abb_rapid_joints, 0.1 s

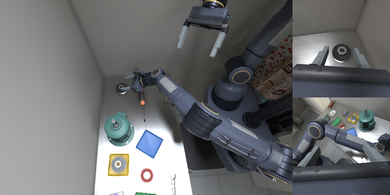R joints 17 -19 16 100 29 77 136, 343 -154 431, 35 66 -67, 68 -67 -29, 110. L joints -31 80 27 63 64 -47 96, 622 -257 85, 81 -24 -54, -29 -96 0, 63. Torso joints 526. Camera 533 198 785, -3 -46 -89, -100 7 0
T_ROB_R: MoveAbsJ [16.7,-19.1,16.4,99.9,28.8,77.0,136.2], vmax, fine, tool0;
T_ROB_R: g_MoveTo 110.0;
T_ROB_L: MoveAbsJ [-30.5,79.8,27.2,62.7,63.8,-47.1,95.7], vmax, fine, tool0;
T_ROB_L: g_MoveTo 62.6;
Set_torso [526.2];

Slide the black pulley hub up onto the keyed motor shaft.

T_ROB_L: MoveAbsJ [-30.8,84.1,26.6,57.0,63.0,-44.8,94.6], vmax, fine, tool0;
